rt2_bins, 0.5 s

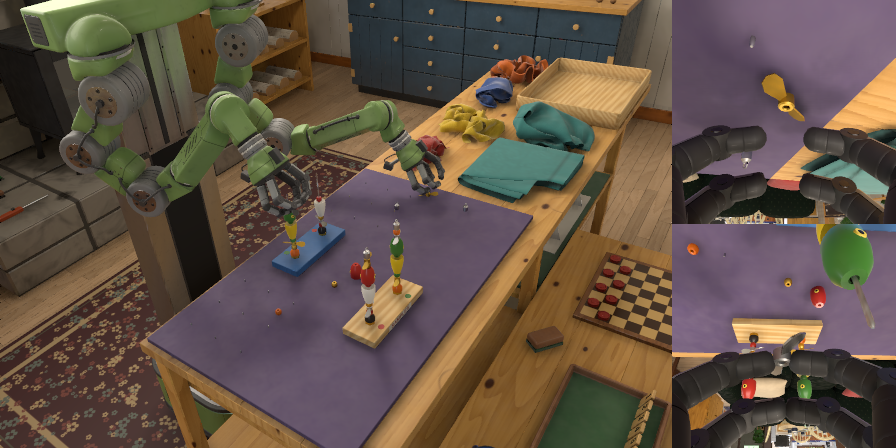R 467 -83 1012, 63 4 -78, -7 100 -1, 8, tips 18 -13 131, 18 11 131, -18 8 130, -18 -6 130. L 556 388 849, 61 16 -78, -26 97 0, 23, tips 18 20 131, 18 -20 131, -18 -20 131, -18 19 130. Base. Camera 1180 -847 1679, -52 64 -57, 81 59 -7

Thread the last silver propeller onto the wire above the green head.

0 99 154 143 128 127 128 255 128 128 128 128 128 128 128 128 128 128 128 128 128 128 128 128 128 128 207 128 128 128 128 128 128 128 128 128 128 128 128 128 128 128
